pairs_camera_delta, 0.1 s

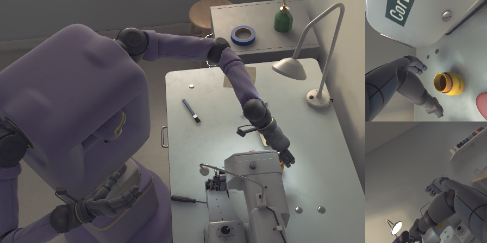R -151 165 1116, 68 -68 28, 61 31 -73, 83, tips 17 -11 104, 26 92 107, 7 92 107. L 330 105 1446, 35 38 86, -55 -66 52, 83, tips 17 11 104, 26 -92 107, 7 -92 107. Camera 2111, -8 -60 -80

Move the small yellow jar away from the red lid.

R: position x=+0 y=+0 z=+0 | L: position x=-8 y=+5 z=-2 rotation rx=+0.1 ry=-0.1 rz=+0.1 index index_x=+0 index_y=+0 index_z=+0 middle middle_x=+0 middle_y=+0 middle_z=+0
